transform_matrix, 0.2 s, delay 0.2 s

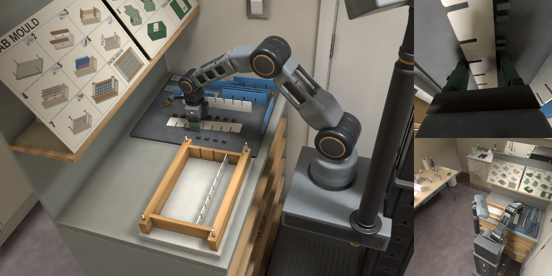R 573 -84 17, 0 -1 -100, 12 -99 1, 64. Base. Camera 18 934 968, 34 -66 -67, -92 -37 -10
matrix: 0.992 0.124 0.001 0.573 0.124 -0.992 -0.008 -0.084 0.000 0.008 -1.000 0.017; gripper: 0.064
base: 0.000 0.000 0.000

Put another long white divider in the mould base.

matrix: 0.992 0.124 0.002 0.573 0.124 -0.992 -0.015 -0.083 0.000 0.016 -1.000 0.015; gripper: 0.024
